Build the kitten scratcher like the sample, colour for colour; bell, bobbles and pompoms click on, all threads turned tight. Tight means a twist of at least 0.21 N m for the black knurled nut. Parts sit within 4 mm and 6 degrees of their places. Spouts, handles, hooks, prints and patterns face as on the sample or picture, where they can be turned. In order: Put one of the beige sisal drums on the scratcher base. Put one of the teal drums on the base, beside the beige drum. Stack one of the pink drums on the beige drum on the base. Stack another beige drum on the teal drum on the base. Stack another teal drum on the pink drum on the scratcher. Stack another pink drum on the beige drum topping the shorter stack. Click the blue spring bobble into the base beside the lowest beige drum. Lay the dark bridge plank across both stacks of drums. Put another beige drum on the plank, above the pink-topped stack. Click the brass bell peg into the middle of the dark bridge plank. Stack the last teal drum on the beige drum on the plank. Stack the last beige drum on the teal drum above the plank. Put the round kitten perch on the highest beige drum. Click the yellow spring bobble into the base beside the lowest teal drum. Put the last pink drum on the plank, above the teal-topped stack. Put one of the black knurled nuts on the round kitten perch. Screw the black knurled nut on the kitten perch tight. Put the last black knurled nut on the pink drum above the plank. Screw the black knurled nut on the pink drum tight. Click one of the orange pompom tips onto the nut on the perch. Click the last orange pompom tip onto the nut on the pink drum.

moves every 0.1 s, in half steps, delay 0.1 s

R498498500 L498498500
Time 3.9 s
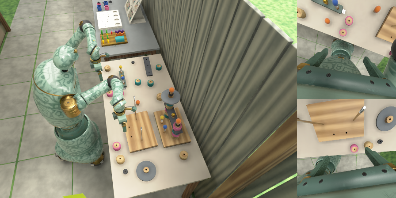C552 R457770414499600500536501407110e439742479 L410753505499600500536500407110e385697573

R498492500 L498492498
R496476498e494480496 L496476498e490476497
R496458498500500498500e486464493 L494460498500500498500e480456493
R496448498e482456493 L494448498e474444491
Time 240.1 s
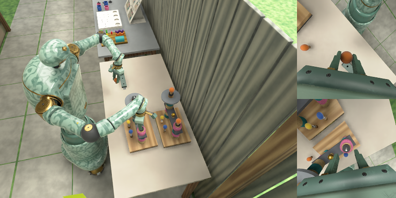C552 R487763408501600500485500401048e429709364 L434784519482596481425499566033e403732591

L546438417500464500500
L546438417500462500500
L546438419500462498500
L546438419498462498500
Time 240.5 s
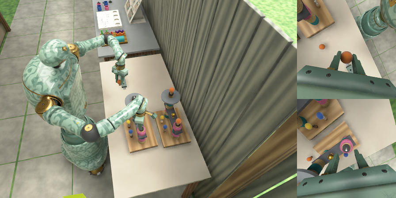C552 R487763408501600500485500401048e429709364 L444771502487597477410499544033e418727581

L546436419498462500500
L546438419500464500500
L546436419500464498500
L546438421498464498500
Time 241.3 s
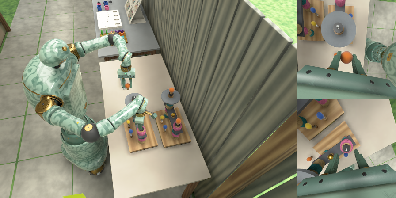C552 R487763408501600500485500401048e430709364 L464745468501597474400499492033e437707551

L546438423500464498500
L544444428498466498500
L529472450498476498500
L515500475498488498500
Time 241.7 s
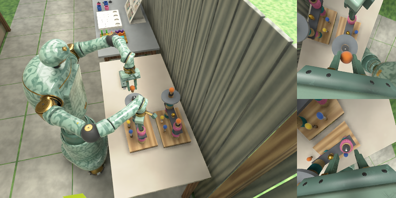C552 R487763408501600500485500401048e430709364 L473733453507597476406499467033e439696532

L508508494
L502504500
L500500502500500500500
L498500502
hold
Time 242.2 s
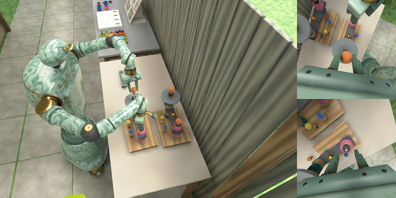C552 R487763408501600500485500401048e429709364 L475734451509597475407499464033e439696528

hold
hold
hold
L498500502
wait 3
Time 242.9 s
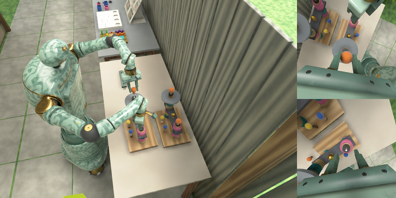C552 R487763408501600500485500401048e429709364 L475735451509597475407499464033e439696529

L498514498
L498530496
L498534496
L500530498
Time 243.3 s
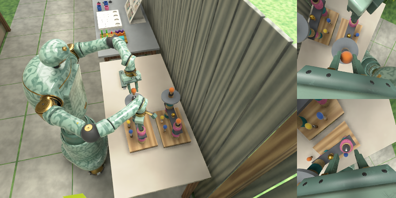C552 R487763408501600500485500401048e429709364 L475738451509597475407499464033e439698529

L498520500
L498510500
hold
hold
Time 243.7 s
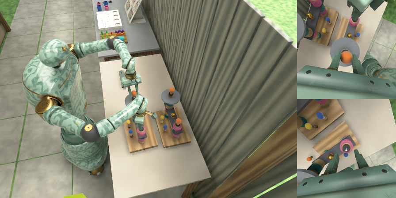C552 R487763408501600500485500401048e429709364 L475742451509596475407499464033e440700529

hold
L498502500
L498506500
L498510500
L498514500
L498516500
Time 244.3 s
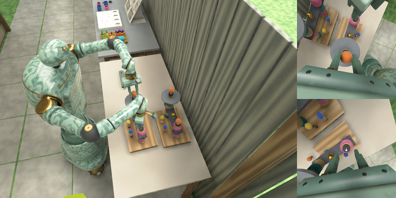C552 R487763408501600500485500401048e429709364 L475743451509597475407500464033e440701530

L498520500
L498522500
L498520500
L498518500
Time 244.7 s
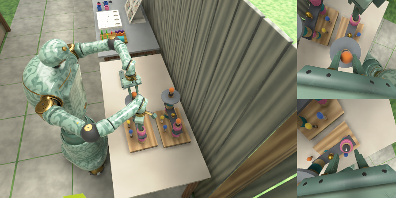C552 R487763408501600500485500401048e429709364 L475745451509596475407500464033e440702530

L498520500
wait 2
L498514500
L498508500
L498502500
L498498500
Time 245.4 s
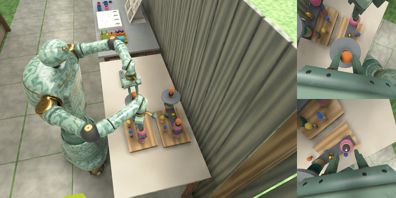C552 R487763408501600500485500401048e430709364 L475745451509596475407499464033e441702530

L498496500
hold
hold
L498496500500500500519
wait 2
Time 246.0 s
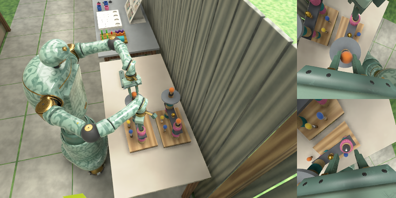C552 R487763408501600500485500401048e429709364 L475745451509597475407499464033e440702530

hold
hold
hold
hold
L498500500
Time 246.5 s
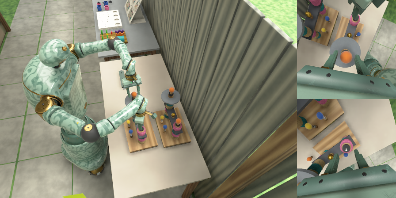C552 R487763408501600500485500401048e429709364 L475745451509597475407499464052e440702530

hold
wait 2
R482498503500498498508 L498484504
R460498506500498494500 L497466510
R428496508499498488500 L499448522
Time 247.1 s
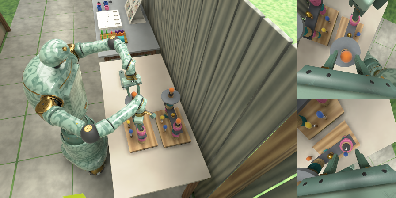C552 R485763408502600500486500401056e429709363 L475743451508597475407499464052e440701530

R406494511499496484500 L506442534
R399496517499496484500 L525456553
R405502527499496484500 L542480566
R420510540499496486500 L554498573
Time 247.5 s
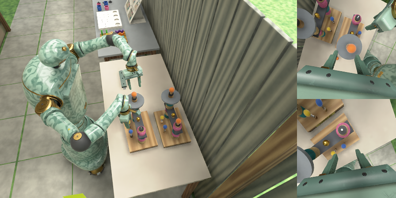C552 R467762411514599499488501401056e421707352 L478733460509596475407499464052e439696534

R435516556499496488500 L558500573
R454522571497498488500 L553500563
R469528586499500488500 L543500548
R479536597499500490500 L526500529
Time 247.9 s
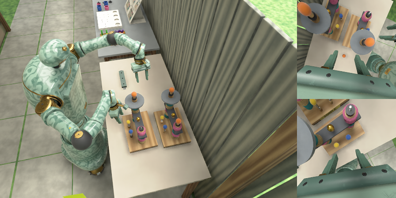C552 R455766423524597498490500400056e421706354 L489733474508596475407499464052e438699540

R485538603499498490500
R490540605499498490500
R492538605499500488500
R492540607499500488500e542524614
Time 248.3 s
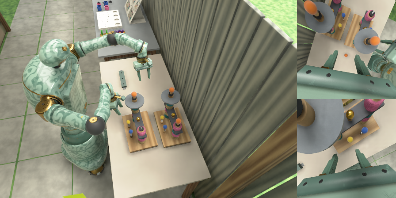C552 R452774445531595497491500400056e434707373 L491733476508597475407499464052e438699540

R494540606501498488500 L500500500
R499540602501500490500
R511538594499500490500
R527538587499502490500
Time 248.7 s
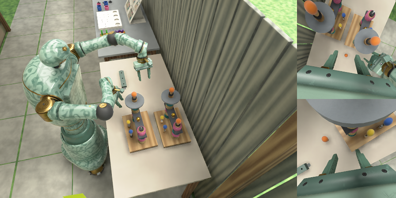C552 R451783467538593497490500400056e440712397 L491733476509597475407499464052e438699540

R544536578499502488500
R564536565499504488500
R579536556501506490500
R587534549501506490500
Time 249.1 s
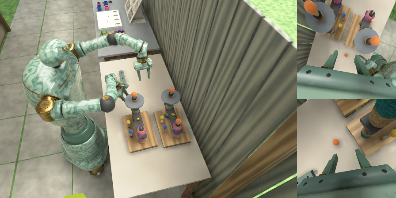C552 R461791482544589494488500401056e440719415 L491733476509597475407499464052e438699540

R586532541499504490500
R568524530500504492500
R545514518
R523506509
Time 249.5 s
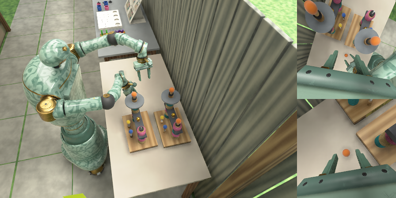C552 R476797490549587492484500401056e437728426 L491734476509597475407499464052e438699540

R508502502500500498500
hold
R502498498
R502504498
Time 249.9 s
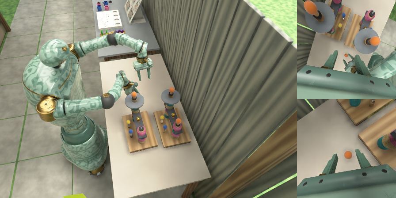C552 R478798491549587492484500401056e436729428 L491733476509597475407499464052e438699540

R502530500
R500560502
R500576502
R500572500
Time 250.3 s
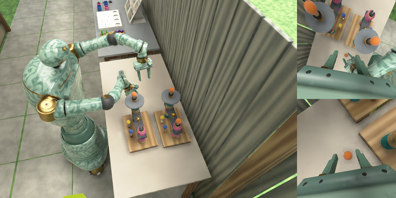C552 R479806491549587492483500401056e435734429 L491734476509597475407499464052e438699540

R498554500502500500500
R498534500
R498514500
hold
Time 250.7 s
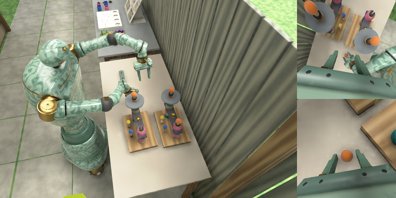C552 R479817491549587492483501401056e432741431 L491733476509597475407499464052e438699540

hold
R498498500500500500466
hold
R500500500
hold
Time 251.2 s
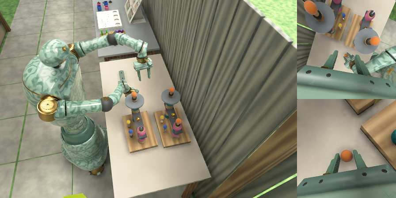C552 R479817491549587492483501401034e432742431 L491734476509597475407499464052e438699540

hold
hold
R498474500
R496450496
R485436477e526452463
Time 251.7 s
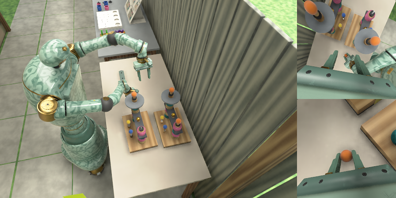C552 R479815491549587492483501401033e432741431 L491734476509597475407499464052e438699540

R469440452
R456452428
R445466413498502500500
R439474405
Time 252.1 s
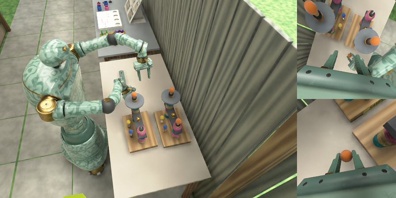C552 R473803483550586493484502401033e438731419 L491734476509597475407499464052e438699540

R437476403
R437474403
R437474403
R439476405498504502500
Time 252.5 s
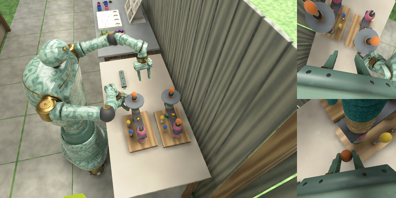C552 R461797463550586493484502401033e441724400 L491734476509597475407499464052e438699540

R441474405
R451466408
R469456412
R506444424498500500500
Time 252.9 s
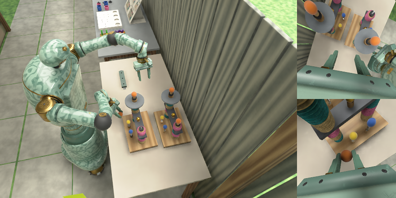C552 R450791444550586492482501402033e438717383 L491734476509597475407499464052e438699540

R541436436
R565434442500500500500
R577436444
R579438446
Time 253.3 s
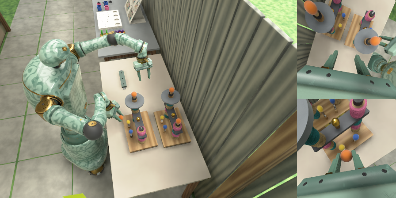C552 R456778430550586492483501401033e430708365 L491734476509597475407499464052e438699540

R581438446
R581438448
R581438446
R581438446
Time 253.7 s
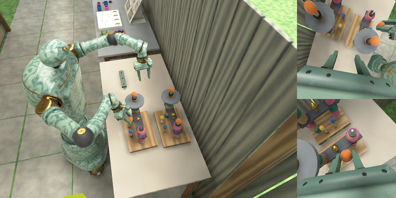C552 R473766418550586493483501401033e423704355 L491734476509597475407499464052e438699540

R575444450500498500500
R552470465
R525498483
R508508494
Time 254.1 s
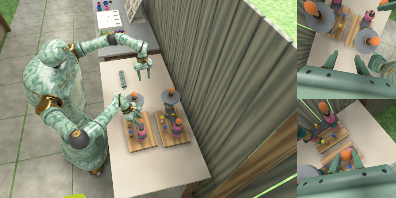C552 R488755408549587493484502401033e420703353 L491734476509597475407499464052e438699540

R502504498
hold
hold
R498504502506500498500
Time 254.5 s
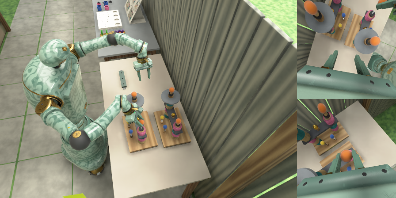C552 R489756407550586493484501401033e420704353 L491733476509597475407499464052e438699540

R496508504512500497500
R496514504520500497500
R496520504526500497500
R498528504520500499500
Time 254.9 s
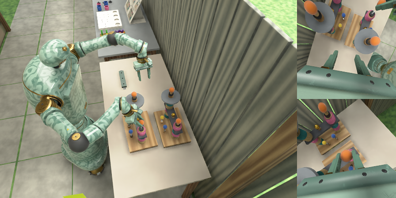C552 R489758408551586500484509402033e418707350 L491733476509597475407499464052e438699540

R498530502e496512494
R498522502
R498512502
hold
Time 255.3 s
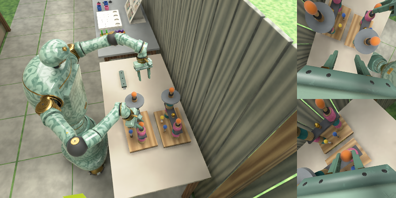C552 R489763408552585507484518403033e416710348 L491733476509597475407499464052e438699540

hold
hold
hold
R498504500
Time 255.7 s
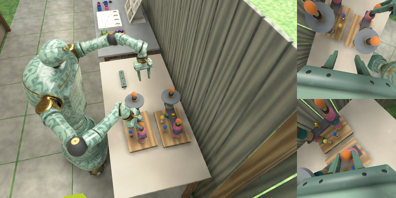C552 R489764408551585507484518403033e417710348 L491734476509597475407499464052e438699540

R498508500
R498514500
R498516502502500500500
R496520502
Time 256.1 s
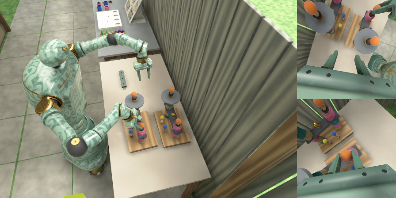C552 R489766408552585507484518403033e417711348 L491733476509597475407499464052e438699540

R496524500
R498522496498500502500
R496524494
hold
